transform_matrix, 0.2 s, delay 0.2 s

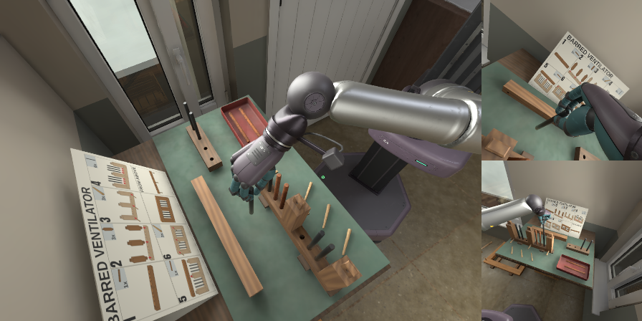R 663 -158 224, 7 -1 -100, 97 -22 7, 3, tips 16 40 124, 21 58 124, 4 58 122, -10 40 66, -21 39 59. Base. Camera 812 0 707, -33 -42 -85, -72 69 -6
matrix: 0.217 0.973 0.073 0.663 0.976 -0.217 -0.006 -0.158 0.010 0.072 -0.997 0.224; gripper: 0.003; thumb: 0.016 0.040 0.124; index: 0.021 0.058 0.124; middle: 0.004 0.058 0.122; ring: -0.010 0.040 0.066; little: -0.021 0.039 0.059
base: 0.000 0.000 0.000

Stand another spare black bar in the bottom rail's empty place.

matrix: 0.092 0.994 0.063 0.667 0.996 -0.093 0.011 -0.051 0.017 0.062 -0.998 0.224; gripper: 0.000; thumb: 0.015 0.049 0.121; index: 0.022 0.055 0.123; middle: 0.004 0.053 0.120; ring: -0.009 0.040 0.066; little: -0.021 0.039 0.060
